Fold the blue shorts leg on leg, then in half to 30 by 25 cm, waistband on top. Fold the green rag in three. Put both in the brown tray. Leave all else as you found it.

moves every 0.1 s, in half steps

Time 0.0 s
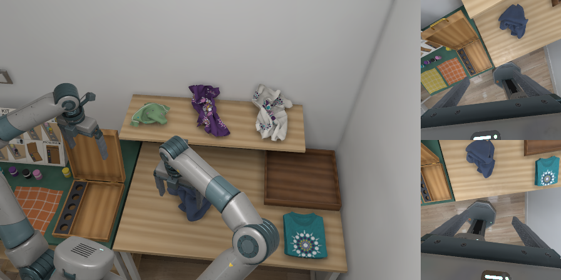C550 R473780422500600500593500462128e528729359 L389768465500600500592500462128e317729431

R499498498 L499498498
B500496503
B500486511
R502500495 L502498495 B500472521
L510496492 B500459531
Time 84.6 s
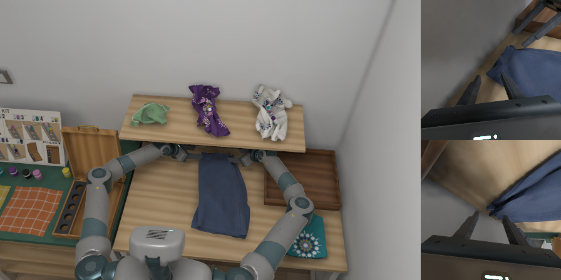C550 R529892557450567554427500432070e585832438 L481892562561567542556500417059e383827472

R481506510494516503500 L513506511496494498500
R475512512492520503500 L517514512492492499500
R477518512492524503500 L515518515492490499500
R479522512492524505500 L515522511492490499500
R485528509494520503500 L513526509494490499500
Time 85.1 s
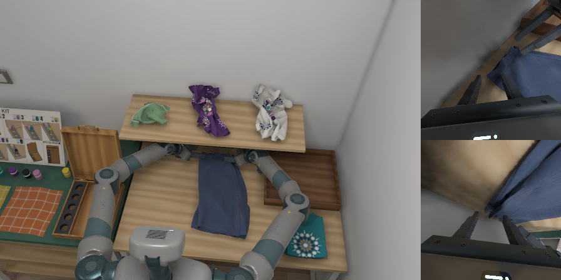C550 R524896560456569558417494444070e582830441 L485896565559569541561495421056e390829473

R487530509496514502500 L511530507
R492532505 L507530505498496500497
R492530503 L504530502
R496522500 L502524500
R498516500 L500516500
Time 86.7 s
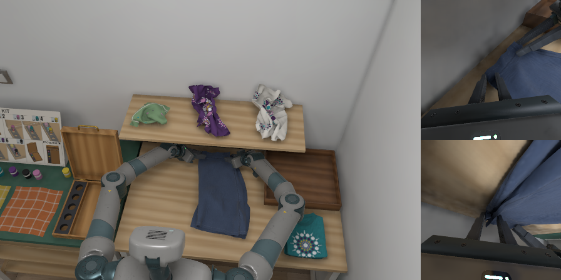C550 R522902561458569559415493448035e578834443 L487902565559569541563493422024e396835472

R497500494500500498490 L498502496502500502494
R495500494 L500502496
R498500496500500498490 L500502496500500500492
L499502494
R500502496500502498491 L497504494500500502495
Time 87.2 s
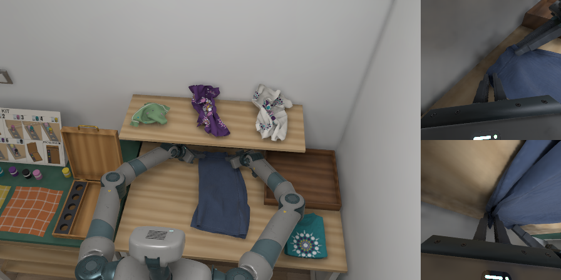C550 R521902560458569559415493447017e578833443 L488902565559569542563493422012e396835472

R497502494 L499502494500500502500
R499502494500500498495 L497502494
R497502494498500498495
L497502494
hold
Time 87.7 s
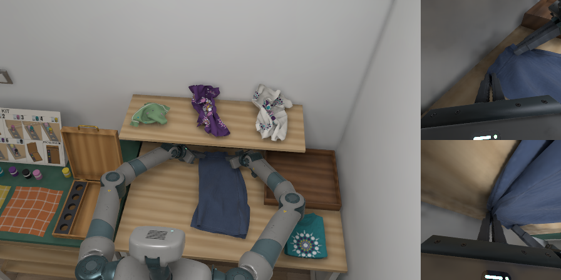C550 R520902560458569559415493448006e578832443 L488902565559569542563493422007e395834472

R499502494500500500500
hold
R500502496
hold
hold
hold
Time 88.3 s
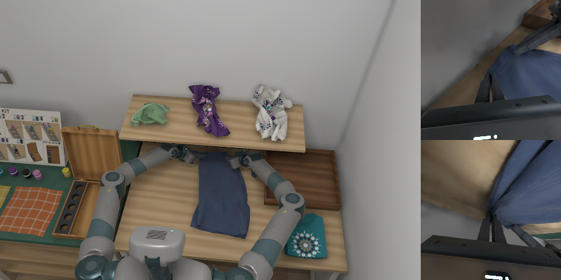C550 R520902560458569559415493448006e579833443 L488902564559569542563493422007e395834472

R499492486504496498500 L495494488506502501500e490488503
R498482476508492495500e521488490 L492482479513504505500e472474503
R498468460513486493500e540480476 L488466463521510506500e452454505
R495454446519480492500e551476467 L485454451529512507500e438442502
R494448436523478492500 L484448439533516509500
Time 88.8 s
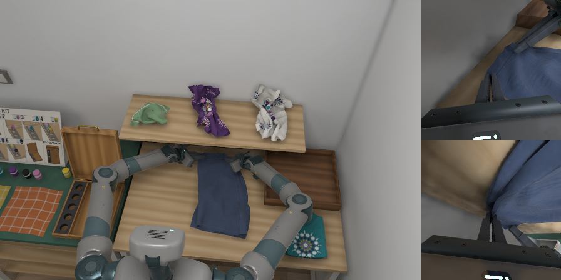C550 R519897554455565561420501440006e585829439 L487897559559565547559506419007e388827473

R493450430523478490500 L485450431533518509500
R493454428523480486500 L487456427529518511500
R493458426521480484500 L489462425525516512495
R489462425520482482500 L491464425523516512500
R491466425520482482500 L491464427523516512500
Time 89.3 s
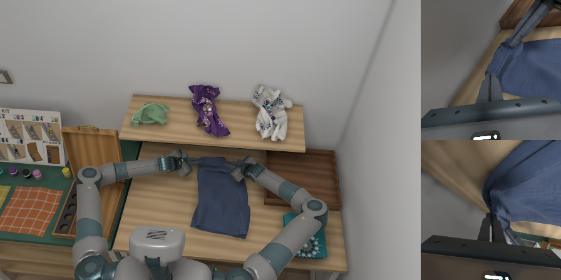C550 R518888539453560565430519431006e597824430 L485889544560560553547527416003e373824470

R491466423518484482500 L491464427523516514500
R491468423518484482500 L491466427521516514500
R491466425516480480500 L491466427519518514500
R491464425514478479500 L491466427515520515500e469462493
R491460427512474477500 L491462427514522517500
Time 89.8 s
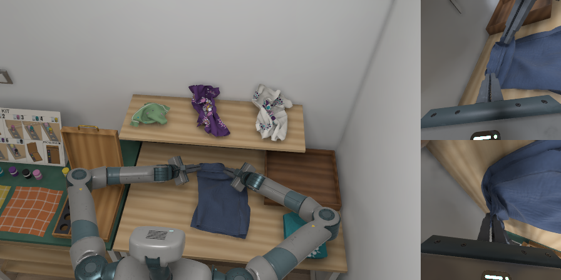C550 R516882524452558566444537426006e605824420 L483882529561558554533543416003e364822468

R491460427510474477500e522452476 L489460429512522517500
R491458427510472477500e522444476 L489460429510522517500
R491462430510474477500e518448478 L490462433508520517500e490460497
R495472450506480483500e511464487 L491474451505514514500e494454499
R497484472503490490500e504476496 L495484472503508508500
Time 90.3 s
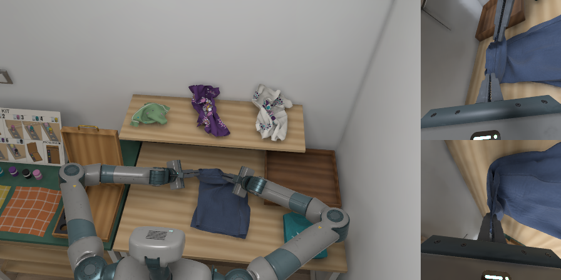C550 R514874511449561561463549421006e610814414 L482874516562561549516552416003e360812467

Re498492502
L498498498
hold
hold
hold
R501490490500498496500 L497490492500502502500
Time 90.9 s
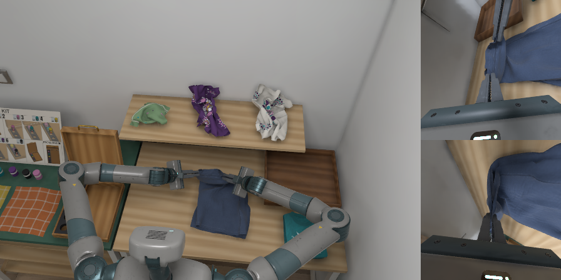C550 R514874510449561561464549421006e610813414 L482874515562562548515552416003e360809467

R500478480499494494500 L496478482500504504500
R499464466501490490500 L495464466503508508500
R495456452501486486500 L493456452503512512500
R495454442502482482500 L491456443503516514500
R494460434502480480500e506452483 L490462435502518516500
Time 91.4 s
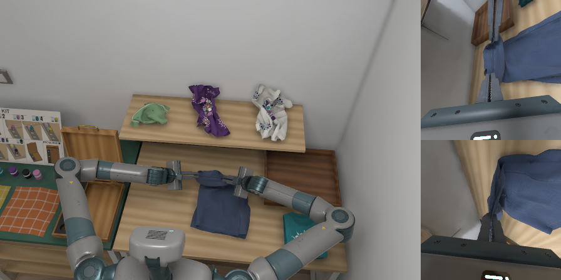C550 R514867502449564557476553419006e612808411 L481867507562565545505554416003e359801466

R493474426500476480500 L489476429502520518500
R493488422498474482500 L489488425502524518500
R492504420496472482500 L489504423500526518500e509446493
R492516420497470484500 L489516423498528516500e507452493
R492526420495470484500 L489526423498528516500
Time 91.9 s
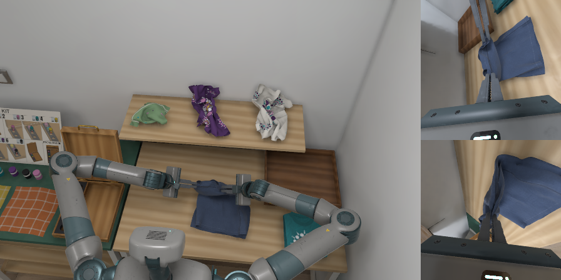C550 R512866486447571547498554416006e615802406 L480866492561571534483554417003e359790464

R493532422495470484500 L489534425498528516500
R493538426495472484500 L489538427500528516500
R491542430497474484500 L489544431499526514500
R494548436499476486500e502506500 L490550437501524512500
R494554440499478488500e500510502 L490554441501522512500
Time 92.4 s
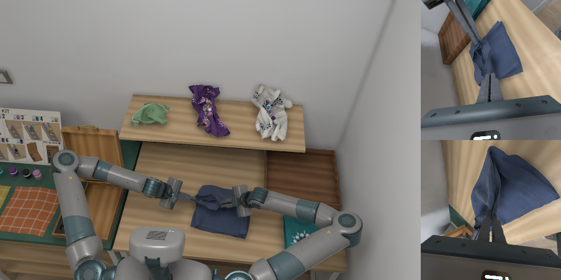C550 R511875472447577535520552417006e616803404 L478875477559577523463552423003e360788464

R495558446499480490500e497514506 L493558448503520510500
R493562452501482490500 L493562452503518510500
R494558460501484490500 L494560460503516508500
R495552468501486492500 L493554469503512508500
R498542476499490494500 L494542478501510506500
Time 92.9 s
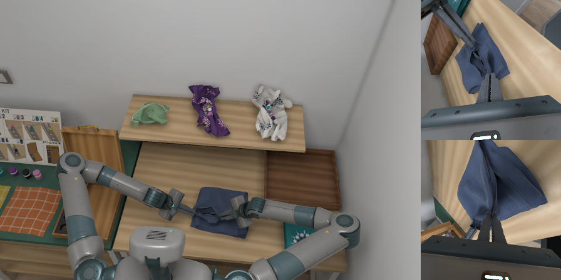C550 R510887464448580529532551420006e616807404 L477887469557580518451550429003e363794467

R498530482500492496500 L495530484
L497516490500504502500
hold
R500500498
hold
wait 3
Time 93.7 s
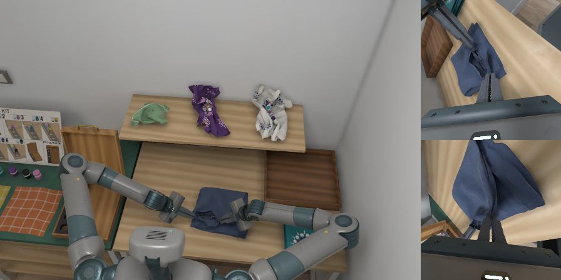C550 R510891462448581528535550421006e615809405 L477890467557581516449550430003e364797467

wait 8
R499500494504496498500 L495500494504504502500
R499502490510492495500 L495502490510508501500
R501506486516486495500 L493506487516516502500
R502508482519480492500 L492510483520520502500
R502512480521476492500 L492512481522524502500
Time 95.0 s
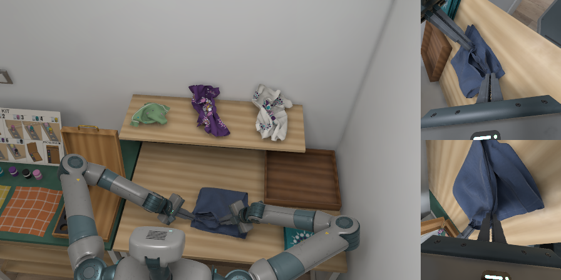C550 R510891461448580530541555427006e616810403 L477892466557580518444554438003e364799467

R502514482523476492500 L492514481524524502500
R502514482523476492500 L492514483524524504500
R502514484523476492500e505508487 L491516485526524504500
R505516485523476492500e505506487 L491516487526524504500
R505518487525478492500 L493516487526524504500
